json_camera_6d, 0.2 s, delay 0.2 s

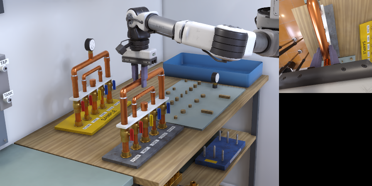R 2 -34 1585, 2 95 31, -86 -14 49, 21. Base. Camera 756, -4 -94 -34
{"arm": {"position": [0.002, -0.034, 1.585], "rotation": [-0.512, 0.276, -0.814, -0.859, -0.138, 0.493], "gripper": 0.021}, "base": [0.000, 0.000, 0.000]}

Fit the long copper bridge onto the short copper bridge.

{"arm": {"position": [0.002, -0.027, 1.587], "rotation": [-0.512, 0.278, -0.813, -0.859, -0.139, 0.493], "gripper": 0.000}, "base": [0.000, 0.000, 0.000]}
